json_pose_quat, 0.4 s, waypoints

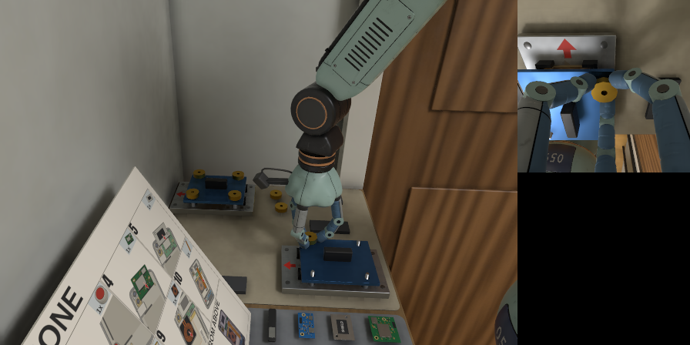R 378 -167 49, -1 1 -100, -50 -87 0, 20, tips 0 -17 146, 17 5 145, -14 13 146. Base. Camera 448 419 519, 4 -86 -50, -100 -5 2
{"arm": {"position": [0.378, -0.167, 0.049], "rotation": [0.002, -0.966, 0.258, 0.005], "gripper": 0.020, "thumb": [0.000, -0.017, 0.146], "index": [0.017, 0.005, 0.145], "middle": [-0.014, 0.013, 0.146]}, "base": [0.000, 0.000, 0.000]}

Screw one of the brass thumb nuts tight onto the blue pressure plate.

{"arm": {"rotation": [-0.001, -0.954, 0.299, 0.005], "gripper": 0.006, "thumb": [0.000, 0.008, 0.131], "index": [-0.016, -0.003, 0.124], "middle": [0.011, -0.016, 0.122]}}
